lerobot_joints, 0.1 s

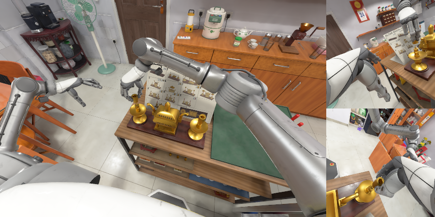R joints 83 -1 -60 70 101 -75 -49, 499 289 208, -1 0 -100, -65 76 1, 21, tips 15 30 134, 26 67 135, 7 67 135, -11 47 60. L joints -14 48 34 115 93 -69 -20, 467 524 177, 25 -38 -89, -88 30 -38, 104, tips 9 10 133, 25 -112 135, 6 -113 135, -11 -113 131. Torso joints 800. Base. Camera 128 28 653, 60 19 -78, 30 -95 0
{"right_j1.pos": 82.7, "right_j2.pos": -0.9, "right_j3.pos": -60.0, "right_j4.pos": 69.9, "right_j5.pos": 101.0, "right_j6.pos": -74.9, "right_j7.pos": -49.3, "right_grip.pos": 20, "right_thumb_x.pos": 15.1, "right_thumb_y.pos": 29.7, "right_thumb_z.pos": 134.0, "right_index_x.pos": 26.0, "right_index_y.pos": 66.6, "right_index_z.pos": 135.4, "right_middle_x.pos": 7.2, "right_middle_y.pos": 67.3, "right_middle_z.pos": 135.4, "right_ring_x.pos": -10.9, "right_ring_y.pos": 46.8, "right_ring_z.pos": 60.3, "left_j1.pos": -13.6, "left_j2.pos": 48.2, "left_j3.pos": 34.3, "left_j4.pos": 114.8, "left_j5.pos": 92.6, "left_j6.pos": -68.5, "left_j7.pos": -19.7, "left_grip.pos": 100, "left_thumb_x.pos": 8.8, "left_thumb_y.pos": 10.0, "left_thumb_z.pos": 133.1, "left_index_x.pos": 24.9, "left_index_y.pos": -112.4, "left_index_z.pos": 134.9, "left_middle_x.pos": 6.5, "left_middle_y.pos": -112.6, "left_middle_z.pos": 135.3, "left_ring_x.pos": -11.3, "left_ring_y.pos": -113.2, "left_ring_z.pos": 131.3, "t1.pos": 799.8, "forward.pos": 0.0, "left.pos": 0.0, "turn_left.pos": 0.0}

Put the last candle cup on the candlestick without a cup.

{"right_j1.pos": 82.8, "right_j2.pos": -0.6, "right_j3.pos": -61.3, "right_j4.pos": 69.9, "right_j5.pos": 101.7, "right_j6.pos": -73.6, "right_j7.pos": -49.7, "right_grip.pos": 6, "right_thumb_x.pos": 15.2, "right_thumb_y.pos": 47.0, "right_thumb_z.pos": 129.1, "right_index_x.pos": 24.1, "right_index_y.pos": 57.5, "right_index_z.pos": 132.4, "right_middle_x.pos": 6.9, "right_middle_y.pos": 59.2, "right_middle_z.pos": 132.2, "right_ring_x.pos": -10.9, "right_ring_y.pos": 46.9, "right_ring_z.pos": 60.3, "left_j1.pos": -13.6, "left_j2.pos": 48.2, "left_j3.pos": 34.3, "left_j4.pos": 114.8, "left_j5.pos": 92.6, "left_j6.pos": -68.5, "left_j7.pos": -19.7, "left_grip.pos": 100, "left_thumb_x.pos": 8.8, "left_thumb_y.pos": 10.0, "left_thumb_z.pos": 133.1, "left_index_x.pos": 24.9, "left_index_y.pos": -112.4, "left_index_z.pos": 134.9, "left_middle_x.pos": 6.5, "left_middle_y.pos": -112.6, "left_middle_z.pos": 135.3, "left_ring_x.pos": -11.3, "left_ring_y.pos": -113.2, "left_ring_z.pos": 131.3, "t1.pos": 800.2, "forward.pos": 0.0, "left.pos": 0.1, "turn_left.pos": 0.0}
